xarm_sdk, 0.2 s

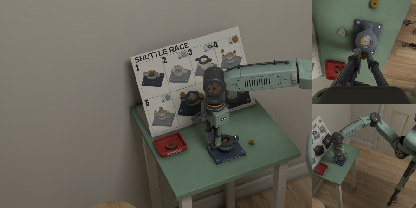R 653 321 79, 0 0 -100, -88 -47 0, 15. Base. Camera -592 478 1304, 77 2 -64, -5 -99 -9
arm.set_servo_cartesian([653.0, 321.4, 79.2, -179.9, -0.2, -62.2])
arm.set_gripper_position(108)
base.move(0.0, 0.0, 0.0)

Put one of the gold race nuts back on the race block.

arm.set_servo_cartesian([652.5, 322.4, 79.2, -179.9, -0.3, -76.7])
arm.set_gripper_position(56)
base.move(0.1, 0.0, 0.0)
